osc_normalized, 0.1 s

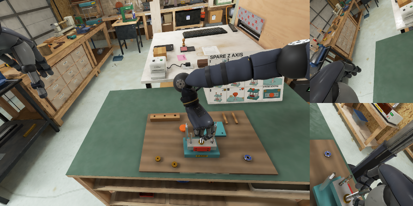R 460 -181 152, -1 0 -100, -100 -4 1, 17, tips 15 31 124, 24 63 126, 6 63 126, -10 40 66, -21 40 59. L 584 223 497, 0 0 -100, -100 0 0, 96, tips 15 12 123, 21 -106 124, 4 -106 125, -13 -107 122, -28 -104 102. Base. Camera 188 97 646, 72 -26 -64, -44 -89 -13

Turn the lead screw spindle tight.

[0.000, 0.000, 0.000, 0.005, 0.000, 0.005, 0.65, 0.000, 0.000, 0.000, 0.000, 0.000, 0.000, 0.000, 0.000, 0.000, 0.000, 0.000, 0.000, 0.000, 0.000, 0.000, 0.000, 0.000, 0.000, 0.000, 0.000, 0.000, -1.00, 0.000, 0.000, 0.000, 0.000, 0.000, 0.000, 0.000, 0.000, 0.000, 0.000, 0.000, 0.000, 0.000, 0.000, 0.000, 0.000, 0.000, 0.000]
